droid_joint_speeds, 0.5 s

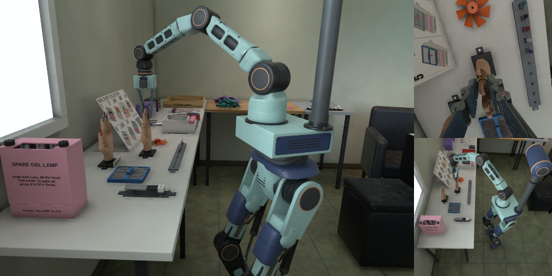R joints 64 51 15 66 -13 64 -119, 382 -520 980, 0 0 -100, -94 34 0, 21. Torso joints 408. Base. Camera 544 894 1255, -30 -91 -27, -95 31 1

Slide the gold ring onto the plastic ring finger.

[0.00, 0.07, -0.01, 0.03, -0.01, -0.11, 0.01, 1.00, 0.000, 0.000, 0.000, 0.000]
